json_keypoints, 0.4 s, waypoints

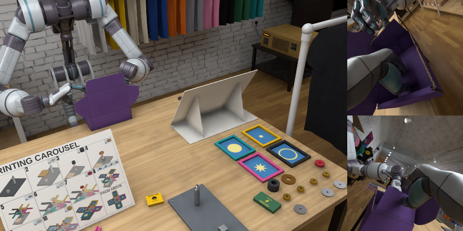R 620 -112 154, 15 81 -57, 12 56 82, 30, tips 20 33 154, 30 83 155, 6 84 155. L 645 25 23, 17 1 -99, -11 99 -1, 31, tips 21 -32 152, 29 -83 153, 6 -85 154. Base. Camera 2092 -443 907, -74 42 -52, 52 85 -4
{"right": {"points": [601.5, -209.3, 222.5, 616.9, -126.0, 133.9, 622.7, -98.3, 175.0], "thumb": [20.1, 33.0, 153.6], "index": [29.8, 83.0, 154.7], "middle": [5.9, 83.6, 154.6]}, "left": {"points": [625.0, 23.7, 141.7, 642.3, 50.2, 23.1, 648.2, -0.6, 23.7], "thumb": [20.7, -32.4, 152.3], "index": [29.3, -83.2, 153.1], "middle": [5.9, -84.8, 153.6]}, "base": [0.0, 0.0, 0.000]}

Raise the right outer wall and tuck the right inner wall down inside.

{"right": {"points": [612.5, -184.9, 218.4, 616.5, -121.9, 113.3, 619.8, -84.9, 147.8], "thumb": [22.5, 31.6, 153.3], "index": [29.8, 84.0, 154.7], "middle": [5.9, 83.9, 154.6]}, "left": {"points": [626.1, 23.9, 124.7, 642.7, 52.9, 6.7, 648.4, 2.8, 5.9], "thumb": [21.7, -33.8, 152.4], "index": [30.0, -83.5, 154.0], "middle": [5.9, -85.0, 154.0]}, "base": [-0.1, 0.2, 0.000]}
